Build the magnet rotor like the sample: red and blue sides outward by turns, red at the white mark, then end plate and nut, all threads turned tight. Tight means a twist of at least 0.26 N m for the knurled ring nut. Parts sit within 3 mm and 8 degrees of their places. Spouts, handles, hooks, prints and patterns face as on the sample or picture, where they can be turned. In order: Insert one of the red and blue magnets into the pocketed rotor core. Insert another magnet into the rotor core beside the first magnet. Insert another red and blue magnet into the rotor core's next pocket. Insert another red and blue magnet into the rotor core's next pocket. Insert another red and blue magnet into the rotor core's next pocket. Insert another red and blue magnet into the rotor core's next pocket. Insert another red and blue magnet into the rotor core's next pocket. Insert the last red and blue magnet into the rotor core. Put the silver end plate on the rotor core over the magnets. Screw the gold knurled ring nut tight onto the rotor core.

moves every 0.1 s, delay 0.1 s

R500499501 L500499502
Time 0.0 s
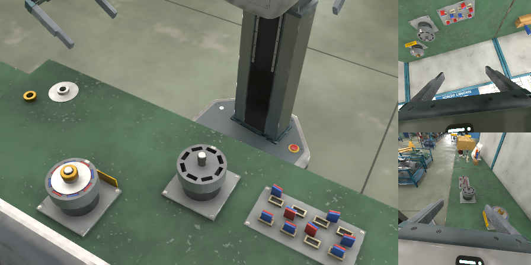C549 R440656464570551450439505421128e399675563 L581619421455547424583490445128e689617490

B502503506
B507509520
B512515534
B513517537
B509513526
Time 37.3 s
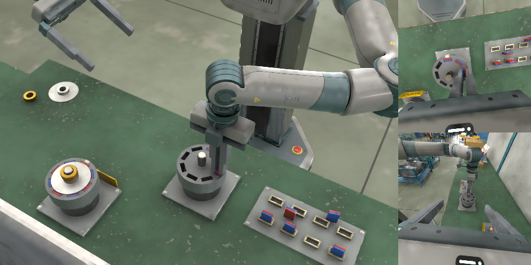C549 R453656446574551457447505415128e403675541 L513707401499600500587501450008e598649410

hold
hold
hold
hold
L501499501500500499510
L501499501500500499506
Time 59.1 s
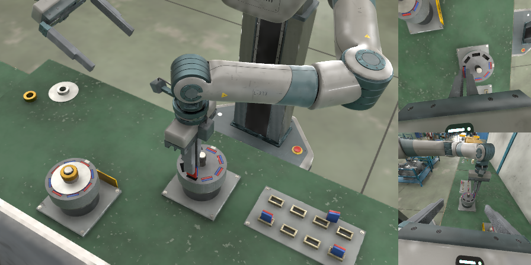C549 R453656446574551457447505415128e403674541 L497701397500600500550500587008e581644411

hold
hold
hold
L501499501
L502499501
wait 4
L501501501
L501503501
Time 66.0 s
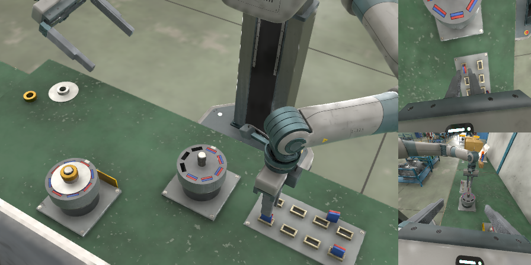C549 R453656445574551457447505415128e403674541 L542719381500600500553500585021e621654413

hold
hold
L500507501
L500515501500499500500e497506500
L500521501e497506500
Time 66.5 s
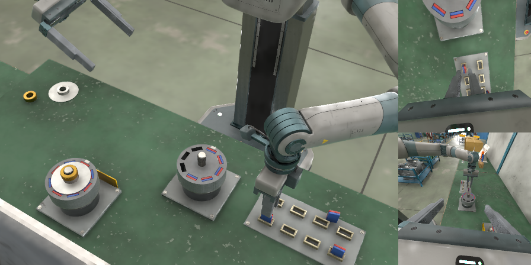C549 R453656446574551457447505415128e403674541 L542720381500600500553500585021e621654413

L500521501e496508500
L500514501
L500507501
hold
L500500501500500500479
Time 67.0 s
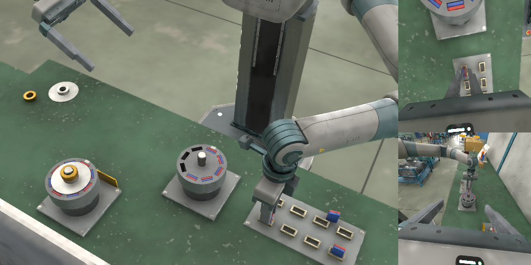C549 R453656445574551457447505415128e403674541 L542727381500600500552500585021e621657413

hold
hold
hold
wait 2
L501488501
L499475502500501500500
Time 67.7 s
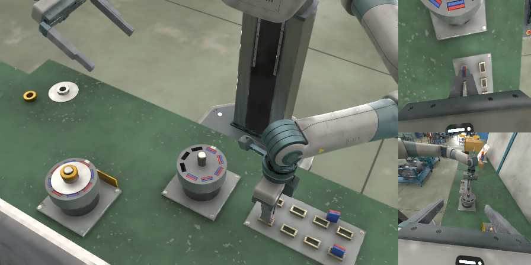C549 R453656446574551457447505415128e403674541 L542727381500600500552500585009e621657413

L489459506500505500500
L477450512500511500500
L464448518500517500500
L455450521500521500500
L449454524500523500500e452478493
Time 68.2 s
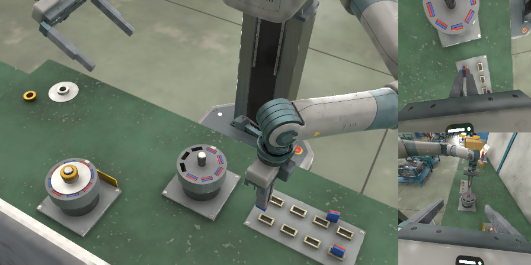C549 R453656446574551457447505415128e403674541 L536713384500600500560500580008e617651412

L446458525500524500500e449478494
L445460526499524500500e446478497
L444463527500524500500e445480500
L441469528500524501500e442483502
L440477528500524501500
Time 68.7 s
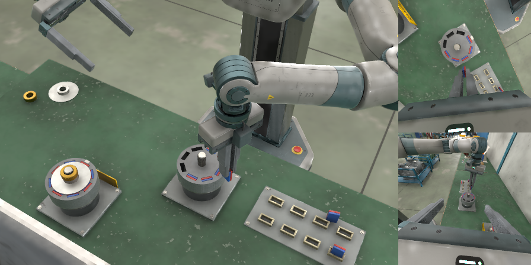C549 R453656446574551457447505415128e403674541 L515696393500600500583500556008e597643410

L444496526500523501500
L453516523499521500500
L468527516499515500500
L483527509
L494518504500504501500
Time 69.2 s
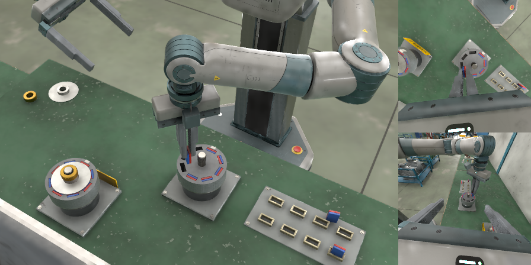C549 R453656446574551457447505415128e403674541 L494696403500600500596500529008e578642412

L500511502
hold
hold
L501500500
hold
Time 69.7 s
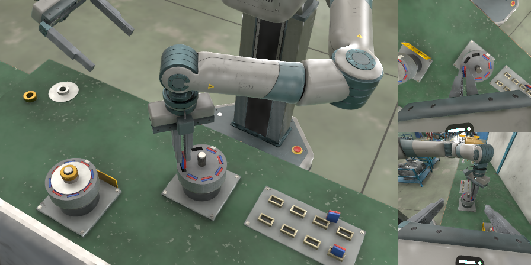C549 R453656446574551457447505415128e403674541 L492701404500600500597500526008e577645412

hold
L501499501
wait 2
L501500501
L501502500
L502505499
L502506499
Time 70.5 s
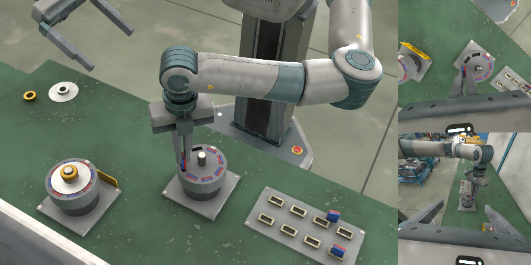C549 R453656446574551457447505415128e403674541 L492701404500600500597500526008e577645412

L502507500
L501507501
L501507501
L501507501
L501507501
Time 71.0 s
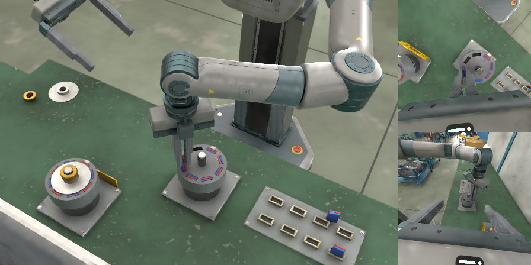C549 R453656446574551457447505415128e403674541 L492704403500600500597500526008e577647412

L501507501
L501507501
L501508501
L501507501
L501505501
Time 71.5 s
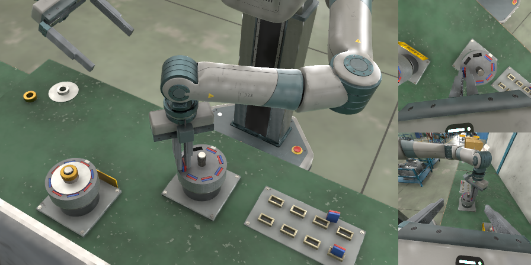C549 R453656446574551457447505415128e403674541 L492707403500600500597500526008e577648412

hold
hold
hold
L501500501500500500510
L501500501500500500506
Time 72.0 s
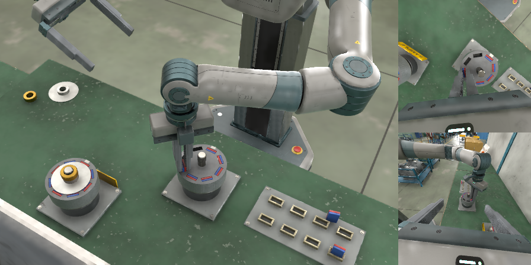C549 R453656446574551457447505415128e403674541 L492709403500600500597500526008e577649412

hold
hold
L501498500
L501494500
L501490500
L501487501
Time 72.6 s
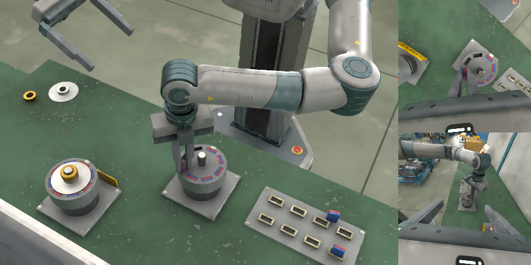C549 R453656446574551457447505415128e403674541 L492709403500600500597500526014e577649412

L501488501
hold
L501495501
hold
L501498501500500500485
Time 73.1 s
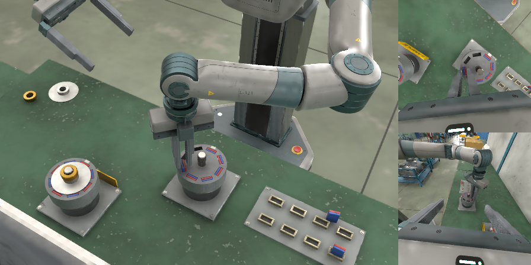C549 R453656446574551457447505415128e403674541 L492705403500600500597500526014e577647412

L501499501
hold
hold
L501500501e498497500
L501504501
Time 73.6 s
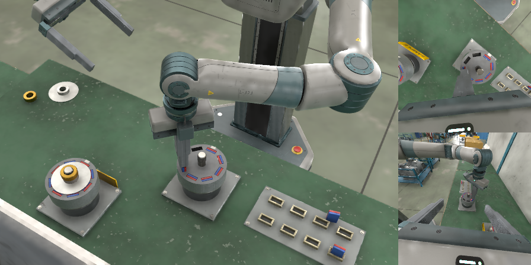C549 R453656446574551457447505415128e403674541 L492705403500600500597500526000e577647412

L501508500
L501511500
L501513500
L502512501
L501510501
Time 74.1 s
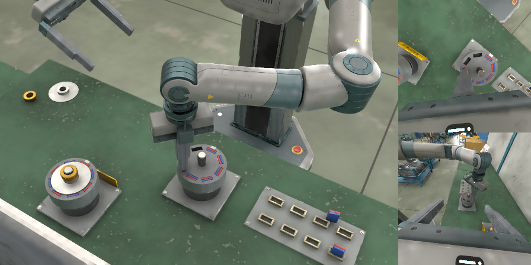C549 R453656446574551457447505415128e403675541 L492708403500600500597500526000e577648412

hold
hold
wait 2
L502492500
L503479500500498500521
L506458499500494500500
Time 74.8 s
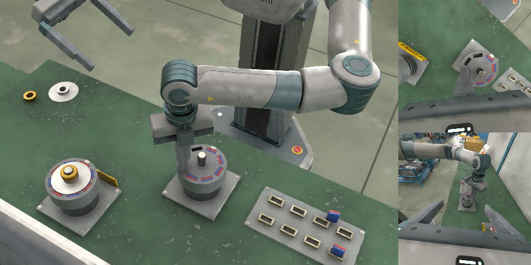C549 R453656446574551457447505415128e403675541 L492709403500600500597500526000e577649412

L513444499500489500500
L529448496500484500500
L545462491500480500500e538481496
L558485487500478500500
L565502485500478500500
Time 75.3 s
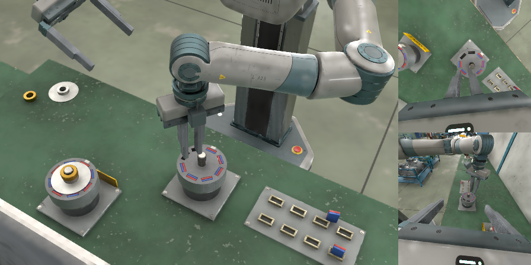C549 R453656446574551457447505415128e403675541 L499692402500600500592500540021e583641411

L567514485500478500500
L568518485501478500500
L568519485501477500500
L569520485501477500500
L569520485500478499500e560510510
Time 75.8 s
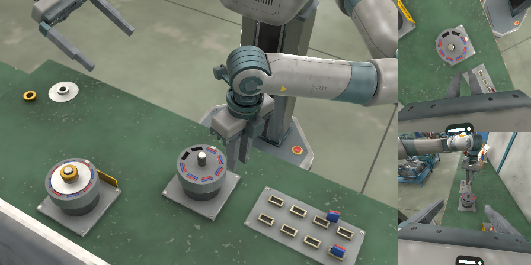C549 R453656446574551457447505415128e403675540 L525696395499600500575501566021e608644411

L569520485500478499500e558508513
L568520485500478499500e555506515
L568520485500478500500
L568520485500478500500
L568520486500478500500
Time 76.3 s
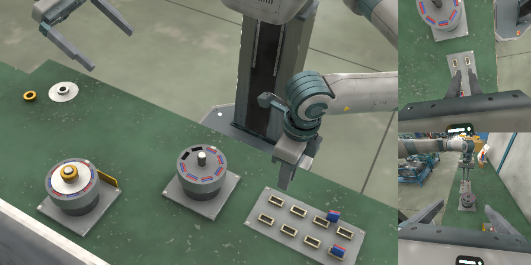C549 R453656446574551457447505415128e403675541 L553705388500600500551500586021e633647416

L566522486500480499500
L560525487500482499500
L544526491500488499500
L527525495500493500500
L513518498
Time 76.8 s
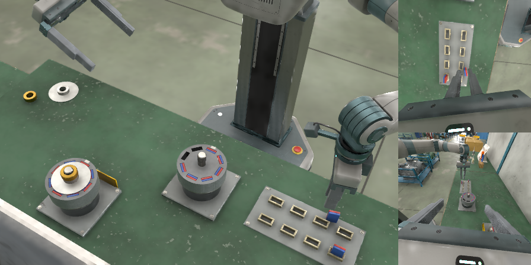C549 R453656446574551457447505415128e403675540 L577714382500600500526500597021e652651425

hold
hold
hold
hold
hold
hold
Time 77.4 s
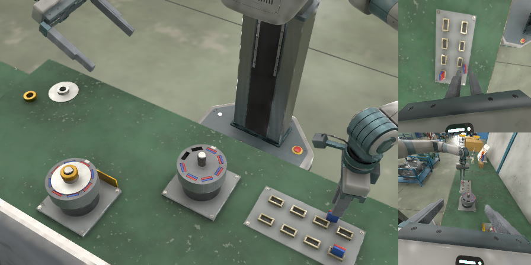C549 R453656445574551457447505415128e403675540 L581719382500600500524500597021e654652426

L499498502
L498498502
hold
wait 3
L500507502500502500500
L499515502500503500500
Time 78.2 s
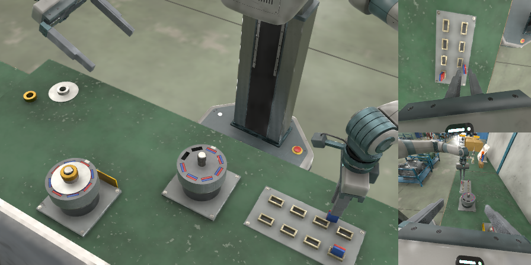C549 R453656445574551457447505415128e403675540 L580719382500600500524500597021e654652426

L500521502
L499521501
L500514501
hold
hold
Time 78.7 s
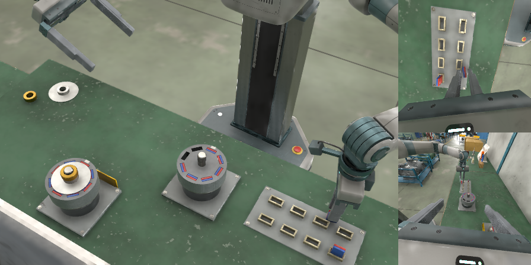C549 R453656445574551457447505415128e403675540 L580726382500600500526500596021e653655426

L500499501499500500479
hold
hold
hold
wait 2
L500488502e496494497
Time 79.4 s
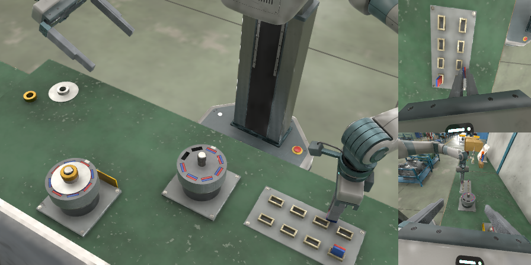C549 R453656445574551457447505415128e403675540 L580727382500600500526500596009e654655426

L497476503
L483464507500496500500
L467460513500490500500
L454462517501484499500
L448467519500479499500
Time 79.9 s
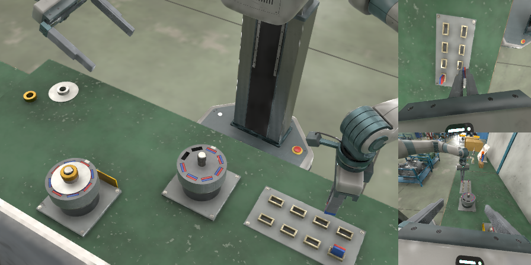C549 R453656445574551457447505415128e403675540 L576718383499600500523501597009e651652425

L445471520500477500500
L445473521500476500500e455490480
L445475521500475500500
L444475521500475500500
L444476521500475500500
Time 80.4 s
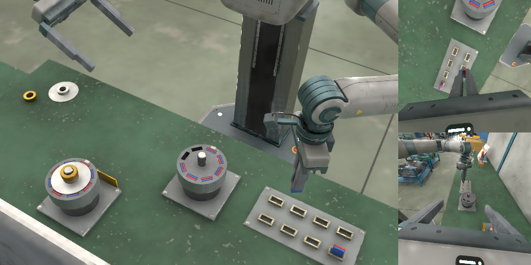C549 R453656445574551457447505415128e403675540 L555706391500600500492500600009e635648417

L443476521500475501500
L444476520500475501500
L444476520500475501500
L444476521500475501500e443487492
L444476521500475500500e444483495
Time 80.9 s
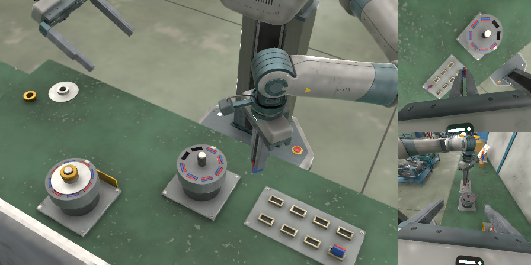C549 R453656445574551457447505415128e403675540 L532697398500600500458500591009e615644412

L443477521500475501500
L443481521500475500500
L442486521500475501500
L443494521500475500500
L449512519500477501500
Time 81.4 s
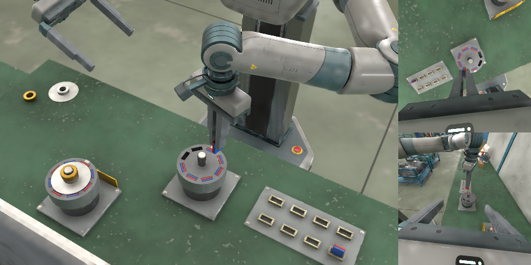C549 R453656446574551457447505415128e403675540 L509689406500600500430500571009e593638411

L458527516500480501500
L472534511500486501500
L485530506
L495520503500496501500
L500511501
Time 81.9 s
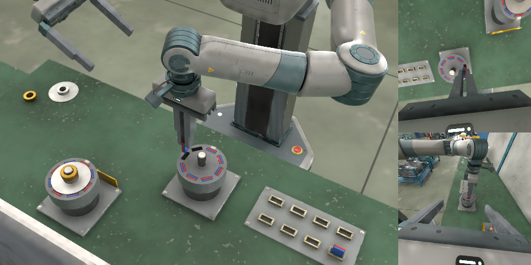C549 R453656446574551457447506415128e403675540 L493698412500600500414500551009e578643412

L501504501
hold
L501500501
hold
hold
hold
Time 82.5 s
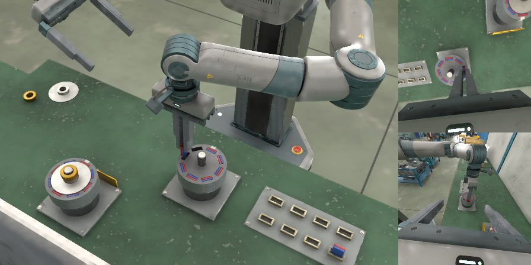C549 R453656446574551457447505415128e403675540 L493701412499600500413499550009e578645412

hold
L502499500499500499500
hold
L502499501
L502499501500500500500
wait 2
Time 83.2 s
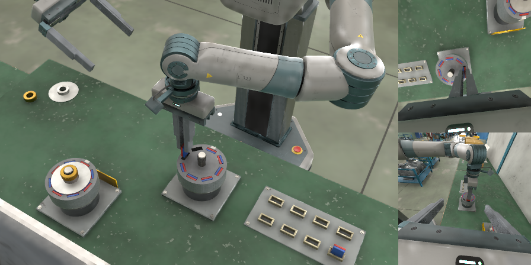C549 R453656446574551457447505415128e403675540 L493701412500600500413501550009e578645412

hold
L501500500
L500502500
L500504500
L500506500
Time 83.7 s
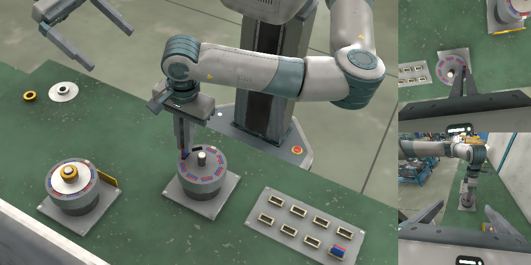C549 R453656446574551457447505415128e403675540 L493702412500600500413500550009e578645412

L501506500
L501507500
L501507501e499503500
L501507501e499502500
L501507501
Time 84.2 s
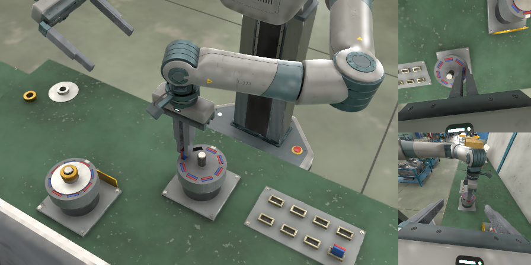C549 R453656446574551457447505415128e403675540 L493705412500600500413500550009e578646412

L501507501
L501508501
L501508501
L501507501
L501505501
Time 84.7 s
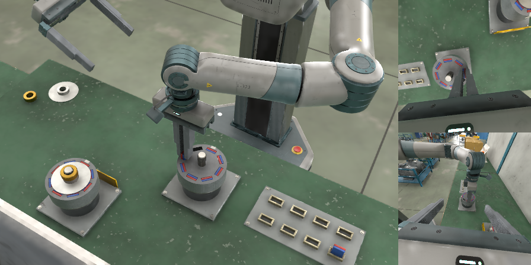C549 R453656446574551457447505415128e403675541 L493708412500600500413500550009e578647412

hold
hold
hold
hold
L501500501500500500510
L501500501500500500506
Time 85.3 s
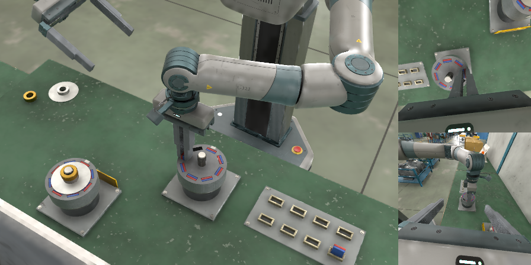C549 R453656446574551457447505415128e403675541 L493709412500600500413500550009e578648412

hold
hold
L501496500
L501492500
L501489500
L501488501
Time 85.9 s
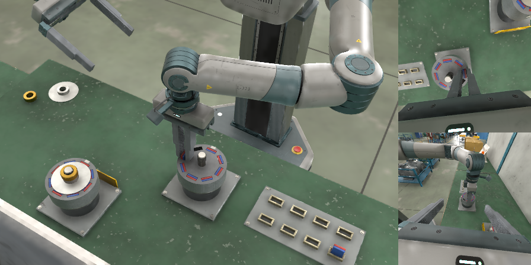C549 R453656446574551457447505415128e403675541 L493708412500600500413500550015e578648412

L501490501
hold
hold
hold
L501499501500500500485
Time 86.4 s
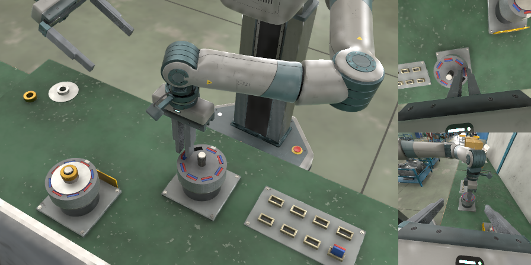C549 R453656446574551457447505415128e403675541 L493705412500600500413500550015e578646412

hold
hold
hold
L501502500
L501506500
L501510500
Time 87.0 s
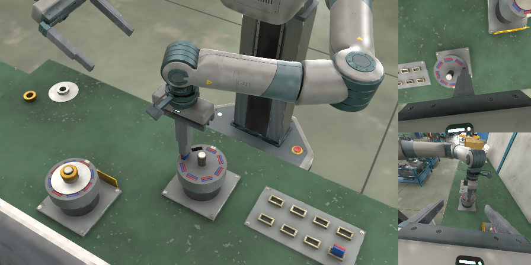C549 R453656446574551457447505415128e403675541 L493705412500600500414500550000e578646412

L502512501
L502512501
L501510501
L501507501
hold
